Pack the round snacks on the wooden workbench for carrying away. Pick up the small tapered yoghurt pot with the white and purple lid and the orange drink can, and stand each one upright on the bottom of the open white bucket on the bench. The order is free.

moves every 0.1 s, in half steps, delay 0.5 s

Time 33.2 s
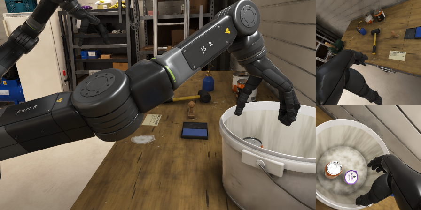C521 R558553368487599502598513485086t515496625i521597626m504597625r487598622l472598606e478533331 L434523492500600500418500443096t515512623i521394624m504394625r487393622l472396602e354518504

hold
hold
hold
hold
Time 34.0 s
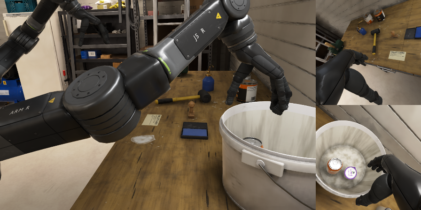C521 R554549367486599502598514485086t515496625i521597626m504597625r487598622l472598606e478533329 L435523492500600500418500443096t515512623i521394624m504394625r487393622l472396602e354518504

hold
hold
hold
hold
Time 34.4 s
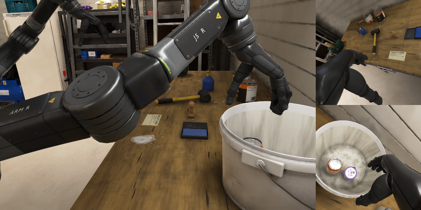C521 R554549367486599502598514485086t515496625i521597626m504597625r487598622l472598606e478533329 L435523492500600500418500443096t515512623i521394624m504394625r487393622l472396602e354518504

done
